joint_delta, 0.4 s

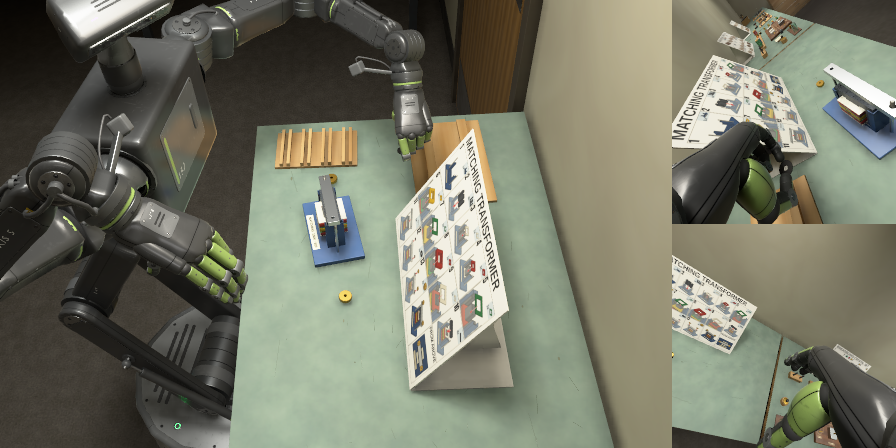R joints 36 115 14 107 117 -94 22, 286 -399 500, 0 0 -100, 100 0 0, 96, tips 15 -12 123, 21 106 124, 4 106 125, -13 107 122, -28 104 102. L joints 78 58 -82 96 108 -60 -43, 481 208 147, 0 0 -100, -27 96 0, 8, tips 17 -31 106, 18 -63 108, 6 -44 66, -10 -42 59, -22 -40 54. Torso joints 446. Base. Camera 610 -888 1234, -17 62 -77, 98 19 -6

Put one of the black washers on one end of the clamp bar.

R500499499501499501500500t500500500i500500500 L517524457701379570730492t500493498i501505498m500500498r500499497l500499498 B500500500
